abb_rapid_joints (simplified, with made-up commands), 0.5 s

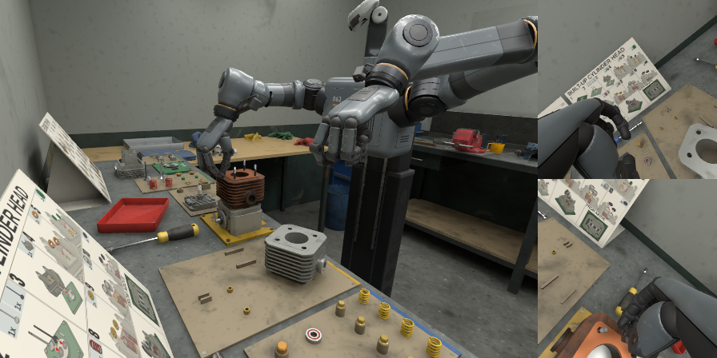R joints 77 48 -67 103 69 -87 76, 593 -53 167, -29 3 -96, 95 -11 -29, 0, tips 17 47 118, 24 55 123, 6 58 124, -14 58 120. L joints 127 97 -125 121 85 -48 43, 579 300 257, 0 0 -100, -99 11 0, 10, tips 18 -28 108, 26 -65 109, 6 -44 74, -13 -40 66. Torso joints 668. Base. Camera 976 584 379, -62 -73 -29, -77 64 4
T_ROB_R: MoveAbsJ [76.8,48.3,-66.9,103.3,68.8,-87.2,76.4], v10, fine, tool0;
T_ROB_R: g_MoveTo 0.0;
T_ROB_R: Set_thumb [16.8,47.5,117.6];
T_ROB_R: Set_index [24.2,54.8,123.1];
T_ROB_R: Set_middle [5.6,58.0,123.6];
T_ROB_R: Set_ring [-13.6,58.4,120.2];
T_ROB_L: MoveAbsJ [126.8,96.8,-124.5,121.0,85.1,-47.6,43.3], v10, fine, tool0;
T_ROB_L: g_MoveTo 10.3;
T_ROB_L: Set_thumb [17.7,-27.7,107.7];
T_ROB_L: Set_index [25.6,-64.9,109.3];
T_ROB_L: Set_middle [5.6,-44.1,74.4];
T_ROB_L: Set_ring [-13.1,-40.2,66.4];
Set_torso [667.9];
Set_base [0.0,0.0,0.0];

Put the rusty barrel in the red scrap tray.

T_ROB_R: MoveAbsJ [76.8,48.4,-66.7,103.4,68.9,-87.2,76.4], v10, fine, tool0;
T_ROB_R: g_MoveTo 10.6;
T_ROB_R: Set_thumb [16.7,33.4,123.3];
T_ROB_R: Set_index [25.2,60.9,124.4];
T_ROB_R: Set_middle [5.6,60.4,124.7];
T_ROB_R: Set_ring [-13.6,60.4,121.1];
T_ROB_L: MoveAbsJ [126.9,96.9,-124.4,121.1,85.1,-47.8,43.3], v10, fine, tool0;
T_ROB_L: g_MoveTo 10.5;
T_ROB_L: Set_thumb [17.8,-27.7,107.7];
T_ROB_L: Set_index [25.7,-65.2,109.1];
T_ROB_L: Set_middle [5.6,-44.2,74.0];
T_ROB_L: Set_ring [-13.2,-39.9,66.3];
Set_base [-0.1,0.0,0.0];
